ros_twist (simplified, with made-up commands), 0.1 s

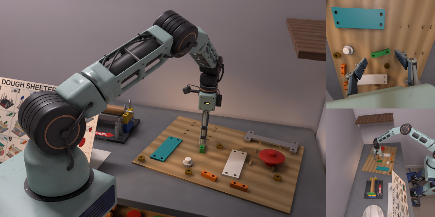R 654 -110 872, 0 1 -100, 95 32 0, 97. Base. Camera -392 -474 1509, 80 41 -44, 47 -88 2

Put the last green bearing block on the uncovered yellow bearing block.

twist: {linear: {x: -0.012, y: 0.000, z: -0.080}, angular: {x: 0.00, y: 0.00, z: 0.00}}
gripper: {position: 0.097}
cmd_vel: {linear: {x: 0.000, y: 0.000}, angular: {z: 0.00}}
